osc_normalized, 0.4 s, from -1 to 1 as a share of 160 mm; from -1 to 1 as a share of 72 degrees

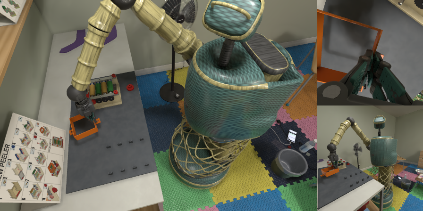R 728 -71 122, 0 1 -100, -96 -26 0, 3. Base. Camera 434 569 1012, -9 -58 -81, -98 20 -4

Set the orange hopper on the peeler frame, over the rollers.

[-0.078, -0.480, 0.281, 0.003, -0.005, 0.306, 1.00, 0.000, 0.000, 0.000]
